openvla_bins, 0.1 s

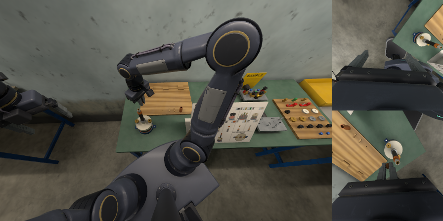R -128 -43 588, 0 51 86, -57 71 -42, 9. L -408 42 389, 0 52 86, 85 -45 27, 110. Base. Head -32 59. Camera 764, 0 -52 -86

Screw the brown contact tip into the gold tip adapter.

123 132 126 127 122 118 0 128 128 128 128 128 128 255 128 128 128 128 128
